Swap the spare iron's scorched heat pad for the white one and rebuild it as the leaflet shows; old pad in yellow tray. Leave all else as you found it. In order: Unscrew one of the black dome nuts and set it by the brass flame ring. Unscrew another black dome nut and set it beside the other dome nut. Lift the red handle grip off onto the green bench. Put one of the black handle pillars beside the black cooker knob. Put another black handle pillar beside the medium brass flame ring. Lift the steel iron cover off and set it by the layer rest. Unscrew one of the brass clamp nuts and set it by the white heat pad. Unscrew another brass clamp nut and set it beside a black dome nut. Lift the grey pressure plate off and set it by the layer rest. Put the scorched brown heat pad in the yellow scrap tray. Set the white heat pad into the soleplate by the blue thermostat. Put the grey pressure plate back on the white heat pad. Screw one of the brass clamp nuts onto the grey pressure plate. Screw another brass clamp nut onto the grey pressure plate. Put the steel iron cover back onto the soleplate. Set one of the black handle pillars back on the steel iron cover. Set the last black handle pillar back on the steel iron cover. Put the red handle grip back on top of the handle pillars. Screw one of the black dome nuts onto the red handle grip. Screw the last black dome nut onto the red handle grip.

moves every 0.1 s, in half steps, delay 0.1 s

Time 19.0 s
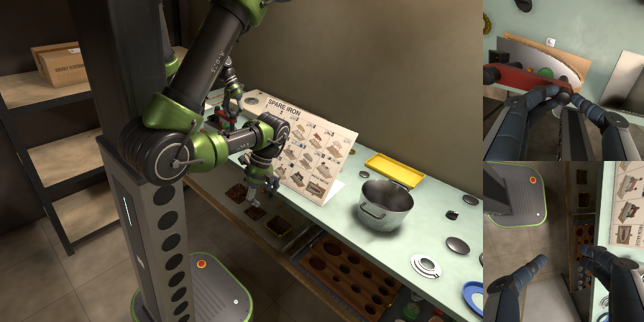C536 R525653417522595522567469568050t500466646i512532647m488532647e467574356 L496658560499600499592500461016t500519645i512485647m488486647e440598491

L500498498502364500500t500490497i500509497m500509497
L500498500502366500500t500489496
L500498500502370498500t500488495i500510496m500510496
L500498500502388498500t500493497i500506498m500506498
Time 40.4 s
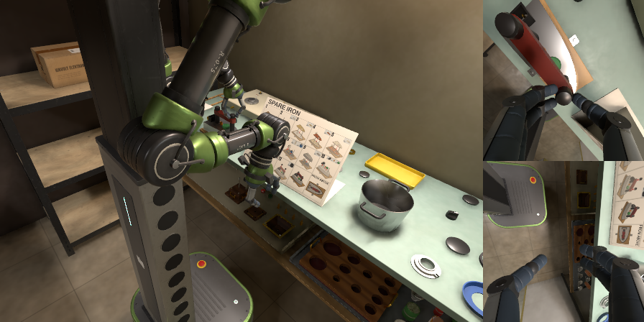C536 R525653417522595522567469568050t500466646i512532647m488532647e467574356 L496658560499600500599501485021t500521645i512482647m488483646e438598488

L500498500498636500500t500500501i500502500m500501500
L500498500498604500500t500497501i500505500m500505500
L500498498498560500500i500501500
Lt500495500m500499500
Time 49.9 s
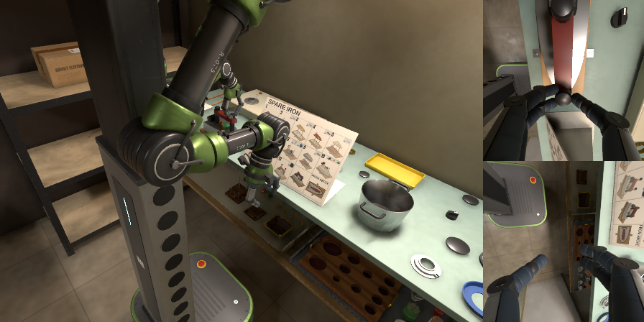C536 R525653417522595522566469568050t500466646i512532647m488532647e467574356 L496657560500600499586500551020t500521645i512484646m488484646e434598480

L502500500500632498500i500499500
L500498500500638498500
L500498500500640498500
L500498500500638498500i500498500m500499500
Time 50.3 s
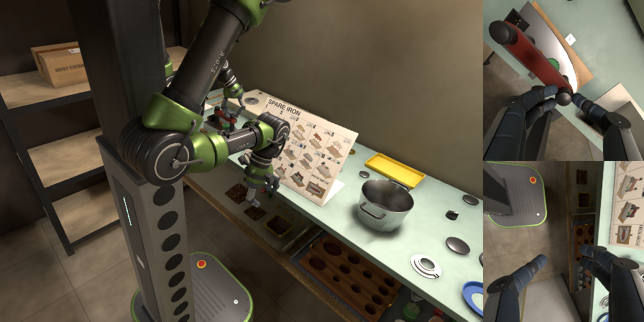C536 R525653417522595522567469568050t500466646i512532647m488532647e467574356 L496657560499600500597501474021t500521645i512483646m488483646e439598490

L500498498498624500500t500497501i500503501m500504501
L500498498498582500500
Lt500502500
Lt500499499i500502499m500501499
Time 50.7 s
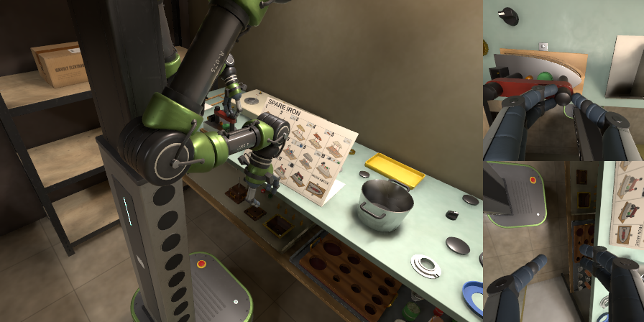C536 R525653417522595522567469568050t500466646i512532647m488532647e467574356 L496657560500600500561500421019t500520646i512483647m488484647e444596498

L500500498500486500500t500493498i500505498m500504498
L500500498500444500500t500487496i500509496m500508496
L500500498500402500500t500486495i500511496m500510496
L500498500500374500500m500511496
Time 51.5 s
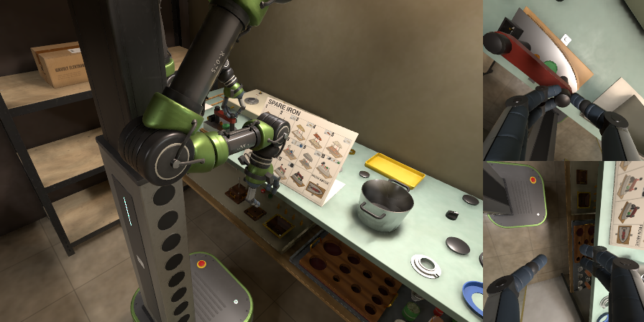C536 R525653417522595522567469568050t500466646i512532647m488532647e467574356 L496658561499600499600501505013t500517644i512490645m488483647e436598484

L500496494502378498500t500491497m500513496
L502496494502416498500t500498499i500498500m500506498
L504496492502462498500t500501500i500496501m500502499
L504498492502524500500t500503500i500493501m500500499
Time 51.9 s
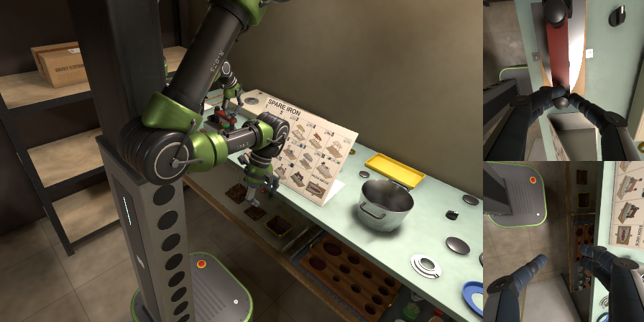C536 R525653417522595522566469568050t500466646i512532647m488532647e467574356 L495657561500600499579501561012t500516644i512494644m488480648e433598480

L504498492502574500500t500503500m500499499
L502498494500610500500
L502498494500628500500i500498500
L502498498500636498500i500499500
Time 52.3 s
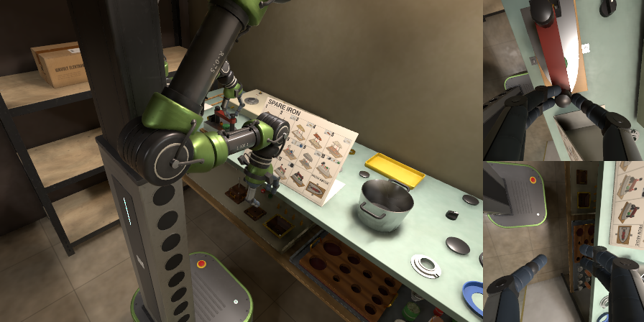C536 R525653417522595522567469568050t500466646i512532647m488532647e467574356 L496657560499600500597501526020t500521644i512487645m488480647e436598483

L502500498500638498500
L500500500498638498500
L500498500498638500500t500501501i500498501m500502500
L500496500498604500500t500498501i500497501m500506500
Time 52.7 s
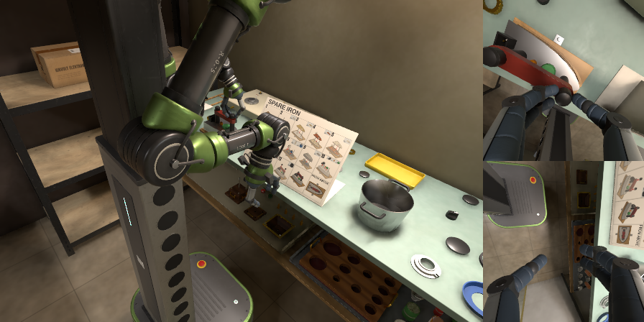C536 R525653417522595522567469568050t500466646i512532647m488532647e467574356 L496657560500600501584501446022t500521644i512485645m488480647e442597495

L500498498498560500500t500502501
Lm500506500
L498498498500502500500m500506499
L498498498500466500500t500496499i500502500m500503499
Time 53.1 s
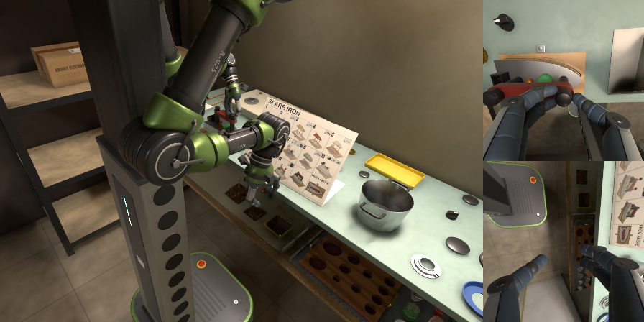C536 R525653417522595522567469568050t500466646i512532647m488532647e467574356 L496657560500600500559500419022t500523645i512482646m488484647e444596499

L500500500500420500500t500490497i500506498m500506497
L500500498500384500500t500486496i500509497m500509496
L500498500500368500500t500491497i500505498m500507497
L500498500500364500500t500493498m500508497
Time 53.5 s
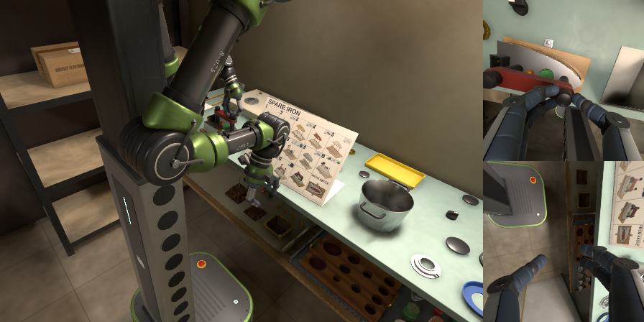C536 R525653417522595522567469568050t500466646i512532647m488532647e467574356 L496658560499600500589501455016t500519645i512487645m488485647e440598490

L500496500502364500500t500493498m500509497
L498498500502366498500t500491497i500503499m500510496
L498498498502370498500t500490496i500503499m500514495
L500496498502396498500t500489496i500504499m500515494
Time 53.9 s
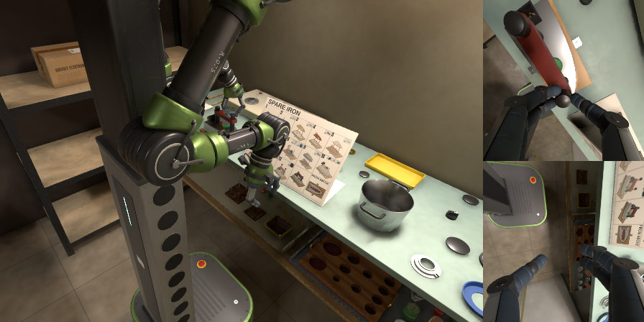C536 R525653417522595522567469568050t500466646i512532647m488532647e467574356 L496657560499600499597501525016t500518645i512488645m488483647e435598483

L502490500504438498500i500504499
Lm500514495
hold
L500492498500498500500
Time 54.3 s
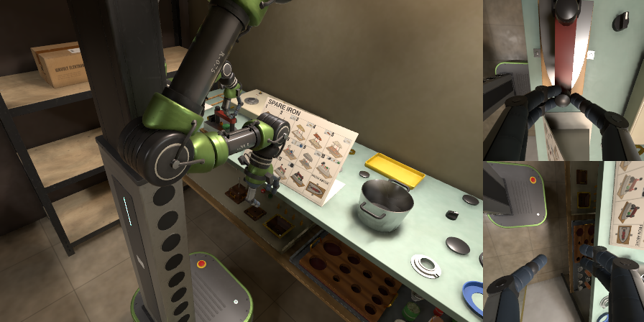C536 R525653417522595522566469568050t500466646i512532647m488532647e467574356 L496657560500600500576500566015t500518644i512488645m488484647e432598479

hold
Lt500494498i500501499m500512495
hold
L500500500
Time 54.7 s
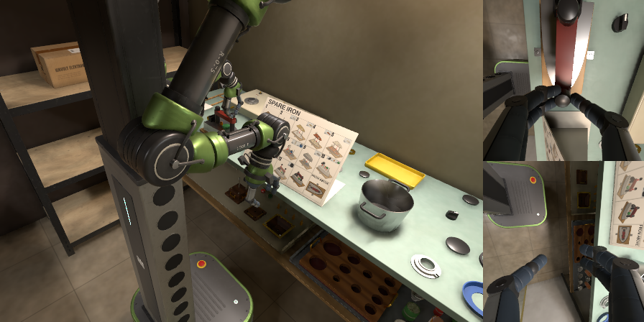C536 R525653417522595522567469568050t500466646i512532647m488532647e467574356 L496656560500600500575500566015t500518644i512488645m488484647e432598479

Lt500493498m500512496
hold
hold
L498482500
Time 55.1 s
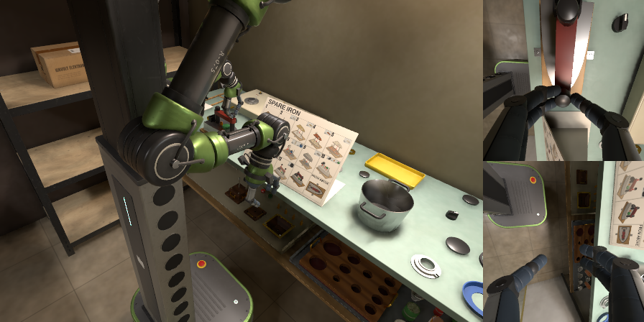C536 R525653417522595522567469568050t500466646i512532647m488532647e467574356 L496656560500600500575500566016t500519645i512488644m488484647e433598479

L494464506
L477446525500504500500
L457440548500510500500
L436448573500514500500
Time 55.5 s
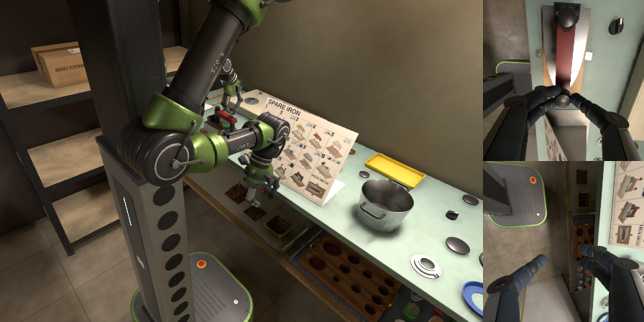C536 R525653417522595522567469568050t500466646i512532647m488532647e467574356 L494650562500600500576500565016t500519645i512488644m488484647e434598480

L423466590500518500500
L415490598500520500500
L413510600500520500500
L415534596500518500500
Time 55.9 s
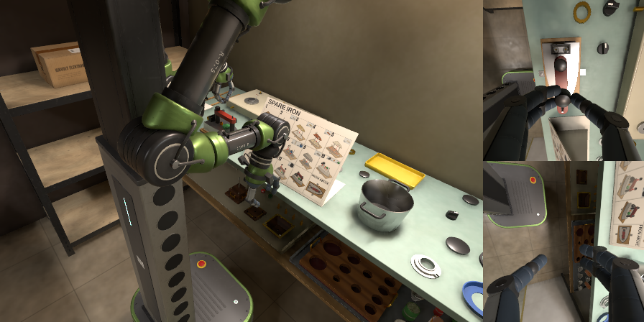C536 R525653417522595522567469568050t500466646i512532647m488532647e467574356 L481645578501600500583500556016t500519645i512488644m488484647e437598489

L421554590500518500500
L430576578502516500500
L438592569502514502500t500491497i500502500m500513495
L451608554502510502500t500490497i500503500m500514495
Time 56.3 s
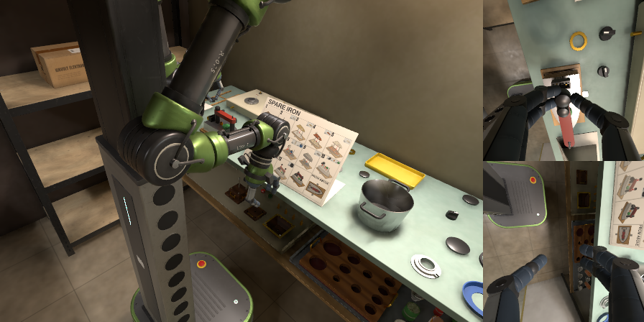C536 R525653417522595522567469568050t500466646i512532647m488532647e467574356 L467655593501600499588500547016t500519645i512488644m488484647e438596502

L464616540502508500500t500489496i500504499m500515494
L475618525502506500500
L483612515
L492590506
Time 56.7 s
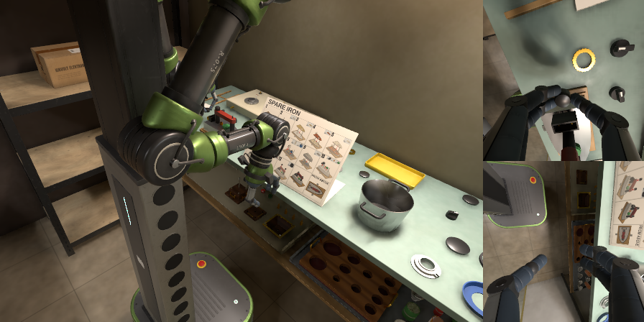C536 R525653417522595522567469568050t500466646i512532647m488532647e467574356 L461675601501600500590500543015t500518644i512488645m488484647e438593512

L496564500
L500534498
L500514496500500500500t500491497i500502499m500514494
Lt500493498i500501500m500512495
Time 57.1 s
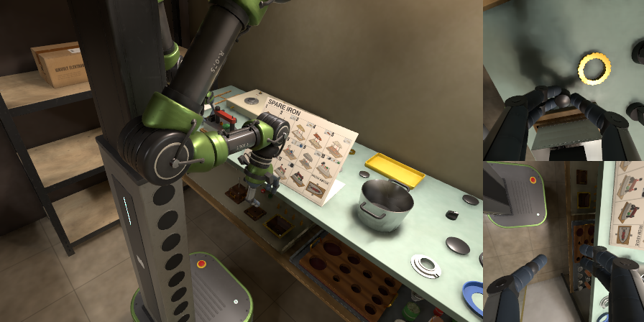C536 R525653417522595522567469568050t500466646i512532647m488532647e467574356 L460687601500600500590500543015t500518644i512488645m488484647e438592517

L500498498
hold
hold
hold
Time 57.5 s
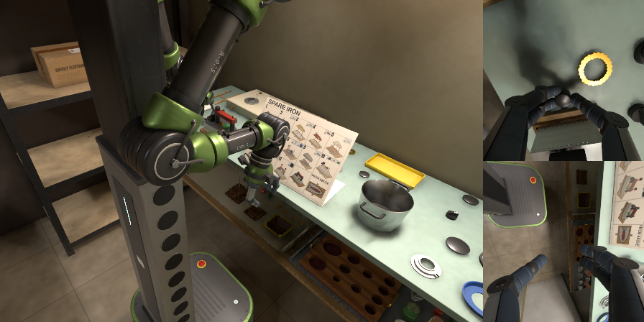C536 R525653417522595522567469568050t500466646i512532647m488532647e467574356 L460687601500600500590500543015t500519645i512488645m488484647e438592517

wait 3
L502498496t500492497i500502499m500513495
Li500503499
Lt500491497
hold
hold
L500506500
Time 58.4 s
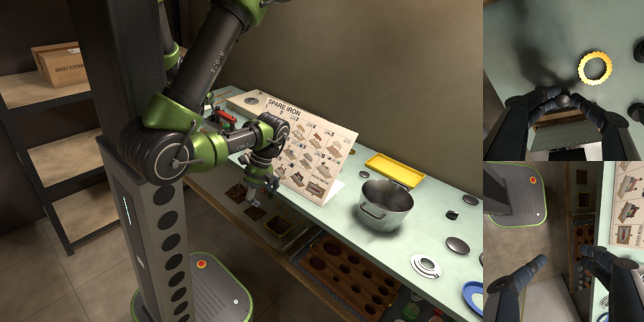C536 R525653417522595522567469568050t500466646i512532647m488532647e467574356 L461687601500600500590500543015t500518645i512488645m488484647e438592517

L500514500
L500518500502500500500
L500518498t500494498i500502499m500510496
L500512498t500498500i500501500m500503499
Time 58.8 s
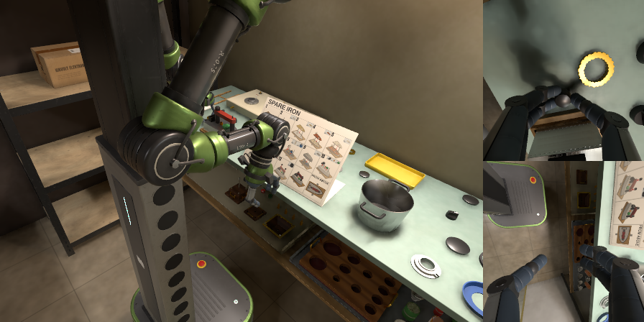C536 R525653417522595522567469568050t500466646i512532647m488532647e467574356 L461689601500600500590500543015t500518645i512488645m488484647e438591519

Lt500501500i500499500m500499500
Lt500502500i500498500m500498500
Lt500503500i500496500m500497500
Lt500504500i500495500m500496500
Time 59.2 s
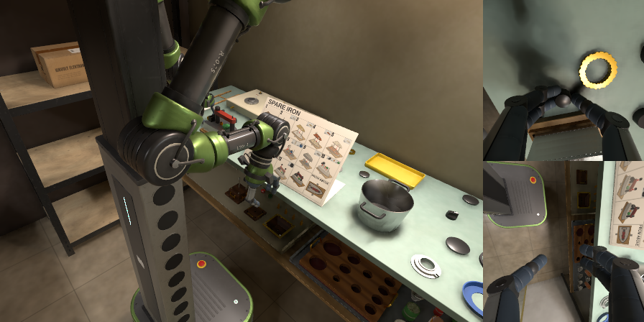C536 R525653417522595522567469568050t500466646i512532647m488532647e467574356 L461690601500600500590500543019t500520645i512487645m488483647e438591519

Lt500507500i500489501m500491500
Lt500505500m500490500
Lt500502500m500490500
Lm500492501
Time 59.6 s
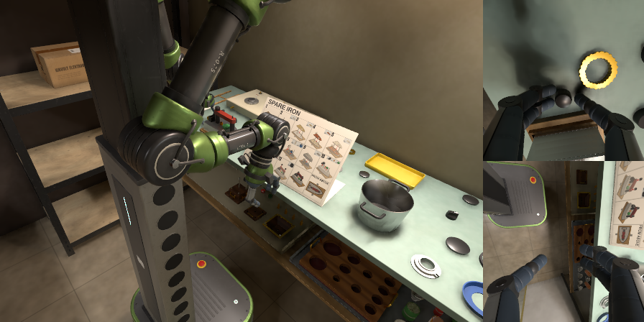C536 R525653417522595522567469568050t500466646i512532647m488532647e467574356 L461690601500600500590500543032t500527645i512478646m488476646e438591519

L498496498i500498501
L498480498
L500458498
L502424496500502500500m500503500
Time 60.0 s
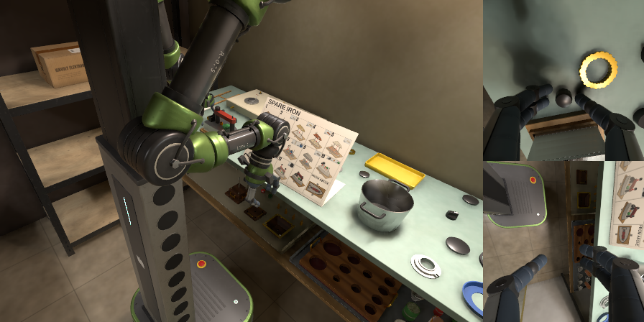C536 R525653417522595522567469568050t500466646i512532647m488532647e467574356 L461689601500600500590500543036t500526645i512475647m488470647e438592517

L504396492500506500500m500504500
L511376485500514500500m500504500
L517370477500526500500
L528376461500544500500
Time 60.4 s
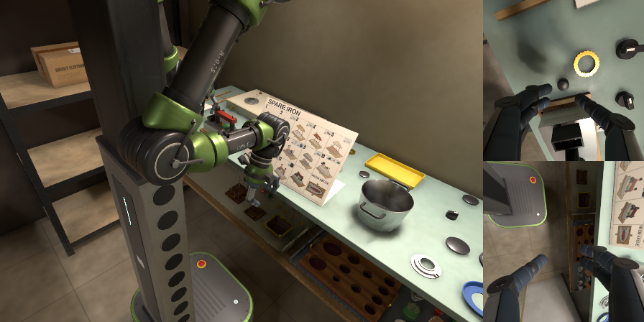C536 R525653417522595522567469568050t500466646i512532647m488532647e467574356 L462671600500600501592499538034t500526645i512475647m488474647e438595508

L537388450500558500500m500501500
L545412438498570500500
L551436435498576502500
L551462435498576502500
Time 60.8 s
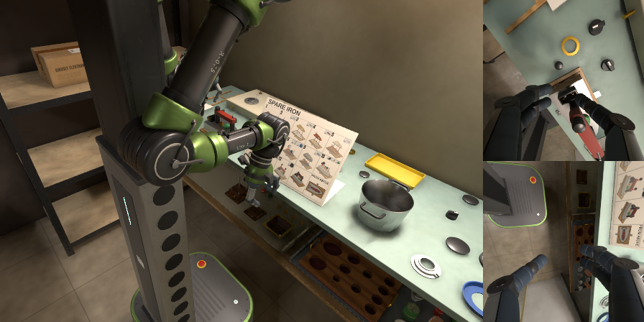C536 R525653417522595522567469568050t500466646i512532647m488532647e467574356 L468653591500600501600500504034t500526645i512475647m488475647e439596504

L547480438498572500500
L537492450498558500500
L526498465498542500500
L515500481498524500500
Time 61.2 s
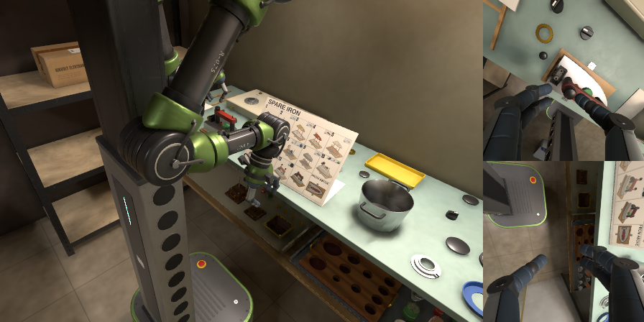C536 R525653417522595522567469568050t500466646i512532647m488532647e467574356 L476649582500600501594501465034t500526645i512475647m488475647e440596503

hold
L502500496
hold
hold
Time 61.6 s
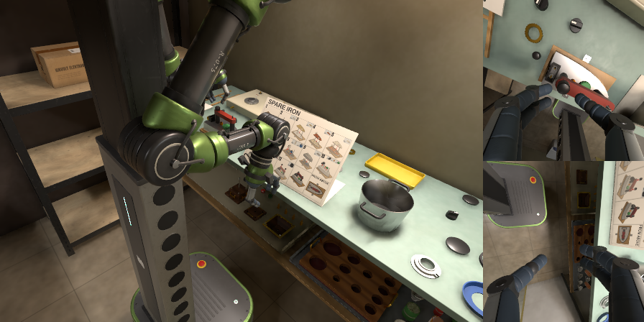C536 R525653417522595522567469568050t500466646i512532647m488532647e467574356 L477649580500600500591500458034t500526645i512475647m488475647e441596504

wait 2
L500508500500512500500
L500516500500526500500
L500526500500540500500
L502532500500546498500t500497501i500504500m500505500
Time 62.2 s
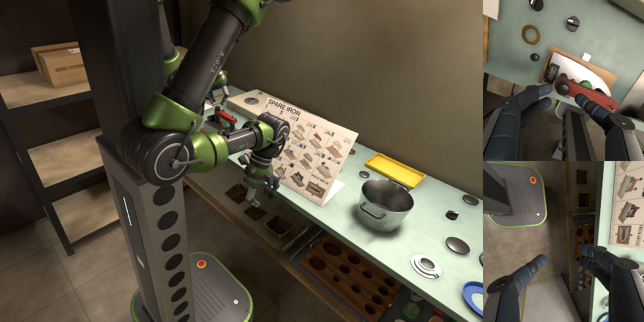C536 R525653417522595522567469568050t500466646i512532647m488532647e467574356 L477651580500600500587500450034t500526645i512475647m488475647e441595505

L500534498500534500500t500496501i500505500m500506500
L500532498500518500500i500505500
L500522498t500495500i500505500m500506500
Lt500494500i500505500m500506500
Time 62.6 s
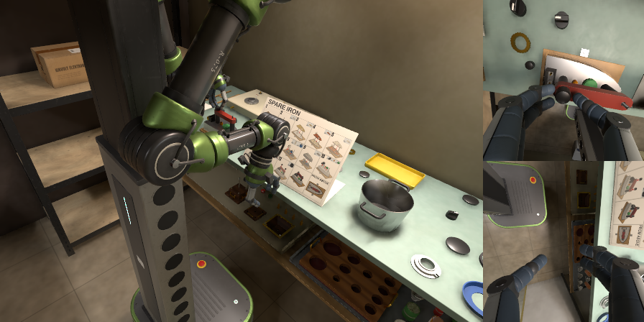C536 R525653417522595522567469568050t500466646i512532647m488532647e467574356 L478657580500600500576500435024t500522646i512480647m488481647e442594508

Lt500494500i500505500m500506500
Lt500497500i500505500m500501500
Lt500500499i500505500
Li500505500
